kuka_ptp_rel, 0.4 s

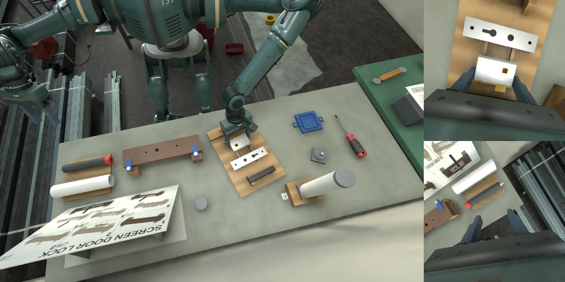R joints 59 73 -36 119 -104 101 48, 436 -363 213, 37 -6 -93, -18 -98 0, 56. L joints -59 139 31 113 -105 47 96, 470 277 33, 29 13 -95, 39 -92 0, 79. Torso joints 324. Base. Camera 765 180 740, -39 -1 -92, 5 100 -3

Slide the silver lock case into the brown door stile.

R: PTP_REL {A1 -0.01, A2 0.06, A3 0.03, A4 0.08, A5 0.04, A6 -0.01, A7 0.04}
L: PTP_REL {A1 4.93, A2 -1.99, A3 -0.06, A4 1.96, A5 3.66, A6 1.86, A7 -3.43}
L: GRIP(68.4)
